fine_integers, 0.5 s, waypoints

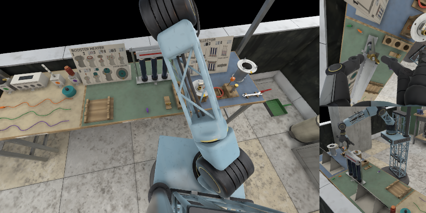R 817 212 1109, 0 0 -100, -84 -54 0, 46, tips 0 -36 176, 30 122 159, 0 33 178, -30 124 158. Camera 4 212 1687, 47 6 -88, 12 -99 0
81691,21167,110856,27598,-14983,9,4590,0,-3585,17573,3035,12190,15917,0,3334,17762,-3034,12415,15755

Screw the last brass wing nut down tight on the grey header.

81712,21179,112234,27602,-14977,8,4963,0,-3817,17572,3034,12493,15707,0,3627,17785,-3034,12522,15640
